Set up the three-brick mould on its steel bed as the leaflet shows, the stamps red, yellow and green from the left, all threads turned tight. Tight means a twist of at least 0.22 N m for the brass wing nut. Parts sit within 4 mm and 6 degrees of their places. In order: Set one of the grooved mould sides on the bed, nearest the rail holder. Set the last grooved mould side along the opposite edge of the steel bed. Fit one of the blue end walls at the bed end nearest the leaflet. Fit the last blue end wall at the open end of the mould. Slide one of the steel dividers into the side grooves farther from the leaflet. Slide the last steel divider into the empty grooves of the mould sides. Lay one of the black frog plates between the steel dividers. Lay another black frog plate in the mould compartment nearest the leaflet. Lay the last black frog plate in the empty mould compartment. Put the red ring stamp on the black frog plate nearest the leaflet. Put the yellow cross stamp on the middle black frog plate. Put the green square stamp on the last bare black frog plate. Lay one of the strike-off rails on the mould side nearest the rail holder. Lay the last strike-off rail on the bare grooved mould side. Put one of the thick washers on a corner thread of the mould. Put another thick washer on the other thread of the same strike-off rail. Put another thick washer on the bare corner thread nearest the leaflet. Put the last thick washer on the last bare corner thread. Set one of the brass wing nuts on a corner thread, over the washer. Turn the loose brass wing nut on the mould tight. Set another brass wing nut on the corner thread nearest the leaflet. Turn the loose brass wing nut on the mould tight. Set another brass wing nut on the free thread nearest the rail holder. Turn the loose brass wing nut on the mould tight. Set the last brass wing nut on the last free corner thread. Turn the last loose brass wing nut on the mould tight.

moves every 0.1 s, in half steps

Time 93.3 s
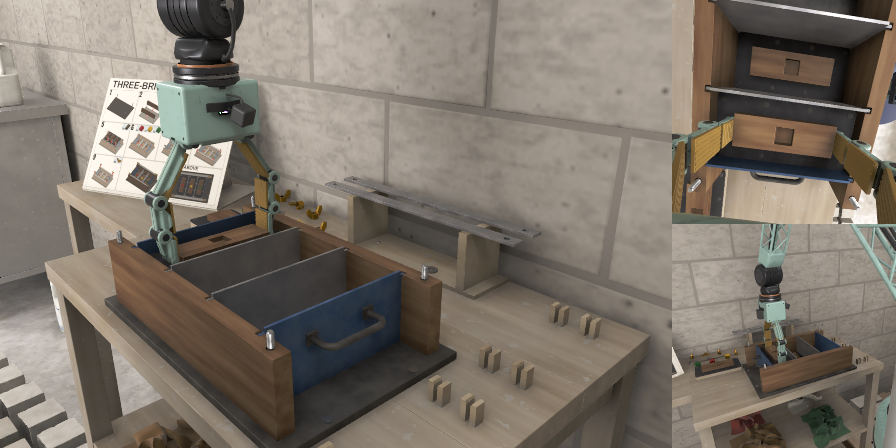C520 R454584460499600500423499436149e421396413

R500552500
R500552500
R500550500
R500546500
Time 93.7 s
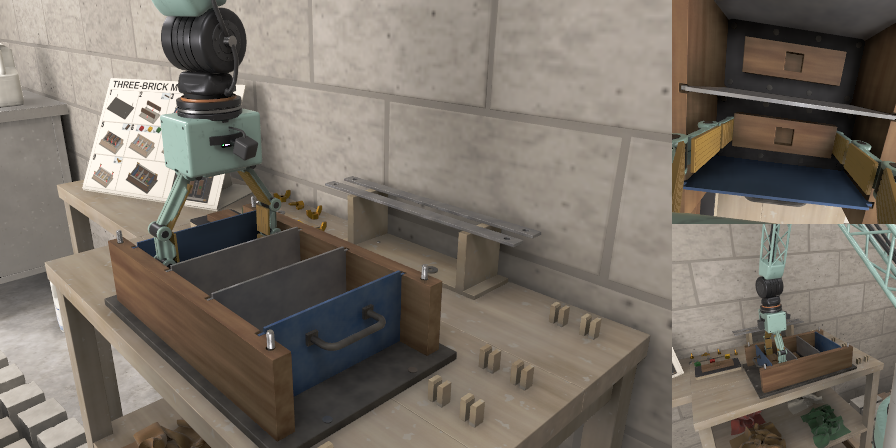C520 R454595460499600500423499436149e426403420

R500536500
R500522500
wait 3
R500498500
hold
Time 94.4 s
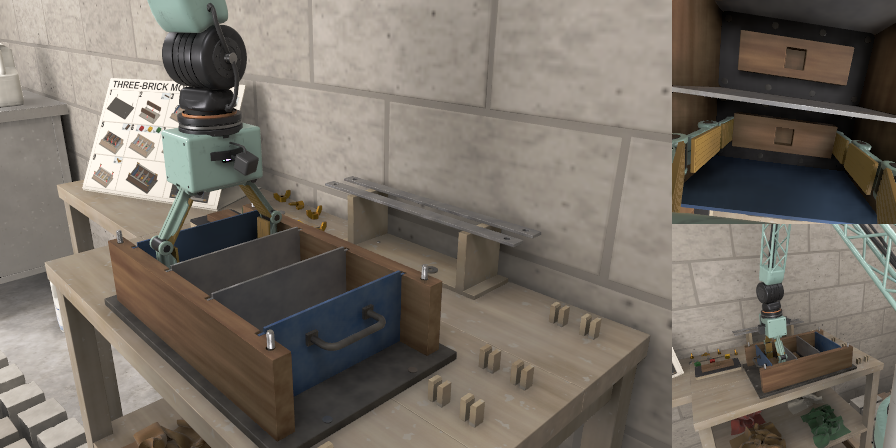C520 R455600460499600500423500436149e428407423

hold
hold
R500500500500500500510
R500500500500500500507
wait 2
